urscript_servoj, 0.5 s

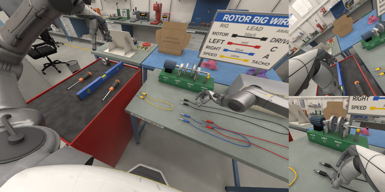R joints 54 71 -65 104 -115 33 -114, 621 -200 60, 2 50 -87, 100 -3 0, 9, tips 17 33 122, 18 68 124, 7 47 80, -10 44 71. L joints 58 79 -17 124 81 -99 52, 569 362 389, 0 0 -100, -100 0 0, 104, tips 9 10 133, 25 -112 135, 6 -113 135, -11 -113 131. Torso joints 728. Base. Camera 131 22 565, 65 19 -74, 28 -96 0
servoj([0.9407, 1.2388, -1.1263, 1.8093, -2.0089, 0.5796, -1.9933]) # right
rq_move(234) # right
set_thumb([0.017, 0.033, 0.122]) # right
set_index([0.018, 0.068, 0.124]) # right
set_middle([0.007, 0.047, 0.080]) # right
set_ring([-0.010, 0.044, 0.071]) # right
servoj([1.0062, 1.3855, -0.3000, 2.1570, 1.4053, -1.7215, 0.9140]) # left
rq_move(0) # left
set_thumb([0.009, 0.010, 0.133]) # left
set_index([0.025, -0.112, 0.135]) # left
set_middle([0.006, -0.113, 0.135]) # left
set_ring([-0.011, -0.113, 0.131]) # left
set_torso([0.728])
set_base([0.000, 0.000, 0.0000])

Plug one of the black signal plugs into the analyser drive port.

servoj([0.9089, 1.1174, -1.0936, 1.8155, -2.2143, 0.6671, -1.8128]) # right
rq_move(233) # right
set_thumb([0.017, 0.032, 0.122]) # right
set_middle([0.006, 0.047, 0.081]) # right
set_base([0.000, 0.000, 0.0001])
